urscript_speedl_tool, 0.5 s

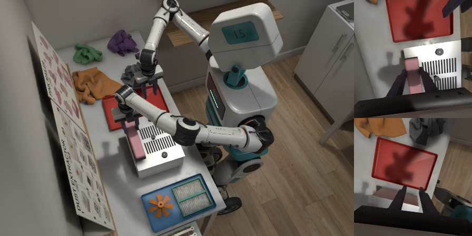R -99 1213 940, 0 100 0, 89 0 45, 43. L -176 1210 732, 0 100 0, 94 0 35, 45. Base. Camera 1386, 3 84 55, 100 -3 0

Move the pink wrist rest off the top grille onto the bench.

speedl(in_tool([-0.180, -0.078, 0.000, 0.00, 0.00, 0.00]), a=5) # right
rq_move(169) # right
speedl(in_tool([-0.132, -0.054, -0.041, -0.01, 0.01, 1.03]), a=5) # left
rq_move(184) # left
set_base([0.000, 0.000, 0.000])
